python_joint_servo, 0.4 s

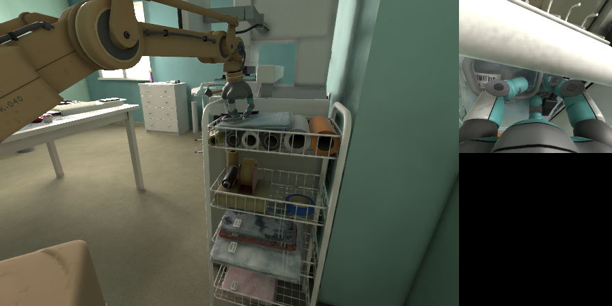R joints 56 64 89 -4 80 -2, 470 -669 963, 5 -18 -98, 59 -79 17, 29, tips 0 -25 119, 22 13 119, -22 13 120. Torso joints 13. Camera -250 -277 1121, 84 -41 -36, -44 -90 0
arm.servo_j([0.973, 1.112, 1.550, -0.063, 1.395, -0.027])
arm.gripper.move(0.029)
arm.move_thumb(0.000, -0.025, 0.119)
arm.move_index(0.022, 0.013, 0.119)
arm.move_middle(-0.022, 0.013, 0.120)
torso.move(0.013)

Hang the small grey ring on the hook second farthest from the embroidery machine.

arm.servo_j([0.973, 1.116, 1.551, -0.062, 1.395, -0.028])
arm.gripper.move(0.020)
arm.move_thumb(0.000, -0.021, 0.119)
arm.move_index(0.018, 0.011, 0.119)
arm.move_middle(-0.016, 0.009, 0.121)
